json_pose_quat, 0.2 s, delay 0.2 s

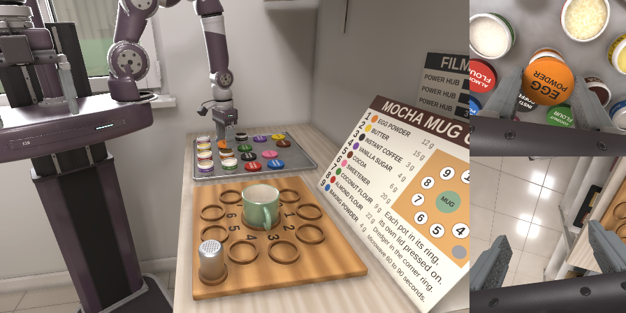R 344 -58 330, 0 0 -100, 0 100 0, 94. L 124 458 76, 0 0 -100, -99 13 0, 58. Base. Camera 893 -67 436, -74 54 -41, 61 79 -5
{"right": {"position": [0.344, -0.058, 0.330], "rotation": [0.001, 0.000, -1.000, 0.001], "gripper": 0.094}, "left": {"position": [0.124, 0.458, 0.076], "rotation": [0.001, -0.658, 0.753, 0.000], "gripper": 0.058}, "base": [0.000, 0.000, 0.000]}

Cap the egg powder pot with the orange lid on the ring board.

{"right": {"rotation": [0.000, 0.000, -1.000, 0.000]}, "left": {"position": [0.125, 0.460, 0.047], "rotation": [0.002, -0.658, 0.753, 0.001], "gripper": 0.048}}
